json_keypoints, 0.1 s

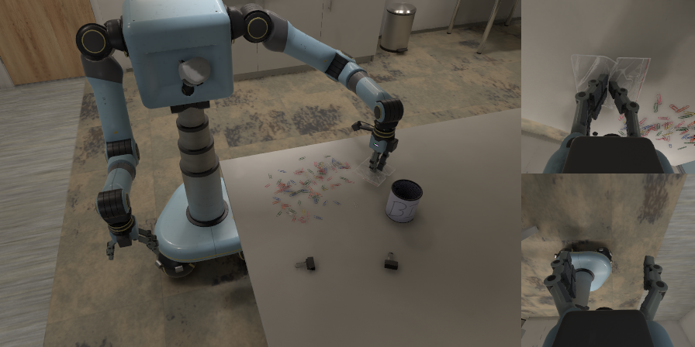R 501 -241 682, -8 0 -100, 0 -100 0, 104. L 406 558 739, 0 0 -100, 53 -85 0, 2. Camera 1261 -36 1614, -72 17 -67, 25 97 -2
{"right": {"points": [511.0, -241.3, 801.7, 501.3, -179.5, 682.0, 501.3, -303.5, 682.2]}, "left": {"points": [406.2, 557.8, 859.1, 411.6, 548.4, 739.0, 399.7, 567.4, 739.1]}}

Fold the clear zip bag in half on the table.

{"right": {"points": [511.4, -241.1, 801.9, 501.6, -179.2, 682.2, 501.6, -303.2, 682.4]}, "left": {"points": [406.0, 557.9, 859.6, 410.8, 548.4, 739.6, 399.1, 567.1, 739.6]}}
